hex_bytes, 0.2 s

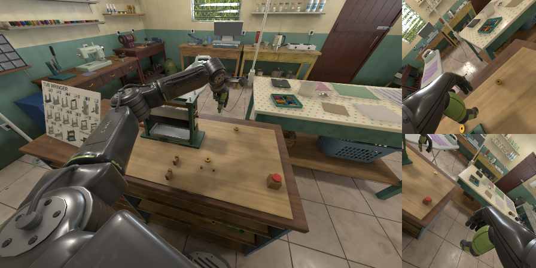R 449 184 35, 0 100 0, 26 0 96, 34, tips 15 22 125, 21 72 125, 4 71 125, -12 72 121, -27 74 109. L 100 344 576, -1 100 0, -40 -1 -92, 40, tips 15 -19 124, 24 -74 125, 6 -74 126, -10 -40 67, -21 -39 60. Base. Head 30 42. Camera 527, 0 67 74, 100 0 0

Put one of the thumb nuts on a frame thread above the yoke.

800800800800800800A5B80080080080080080080080080080080080080080080094A7039B080480985F957800800800800800800800800800800800800800800800800800800800800
